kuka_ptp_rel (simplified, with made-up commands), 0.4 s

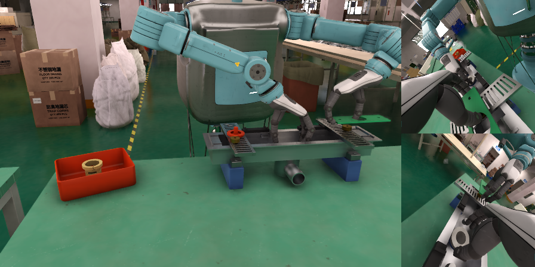R joints 102 25 -113 98 89 -31 3, 479 2 104, 1 0 -100, 31 95 0, 56, tips 15 11 125, 22 82 125, 4 82 125. L joints 88 40 -81 83 116 -72 -64, 508 146 160, 0 -2 -100, 18 98 -2, 52, tips 15 -13 124, 21 -79 125, 4 -80 125. Torso joints 290. Base. Camera 1185 -457 438, -90 26 -36, 28 96 -1

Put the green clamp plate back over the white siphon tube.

R: PTP_REL {A1 3.27, A2 3.03, A3 4.05, A4 2.14, A5 5.67, A6 -4.87, A7 -4.12}
R: GRIP(48.5)
R: SET_thumb({thumb_x -0.1, thumb_y 5.2, thumb_z 0.0})
R: SET_index({index_x -0.7, index_y -3.7, index_z 0.1})
R: SET_middle({middle_x 0.0, middle_y -2.7, middle_z 0.0})
L: PTP_REL {A1 0.08, A2 -0.50, A3 -0.05, A4 0.54, A5 -0.35, A6 0.45, A7 0.99}
L: GRIP(36.9)
